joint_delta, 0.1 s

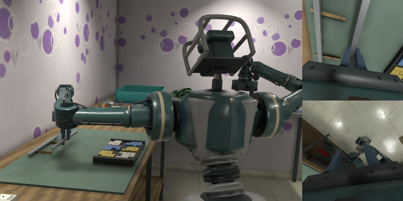R joints 115 64 -80 117 -64 113 -69, 342 -271 221, -1 0 -100, -78 -62 1, 57. L joints 75 84 -66 85 87 -98 -19, 398 556 70, 1 0 -100, -33 -94 -1, 13. Torso joints 263. Base. Camera -1118 485 499, 96 -20 -17, -20 -98 3

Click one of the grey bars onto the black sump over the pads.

L485534508642533505612487 B500500500
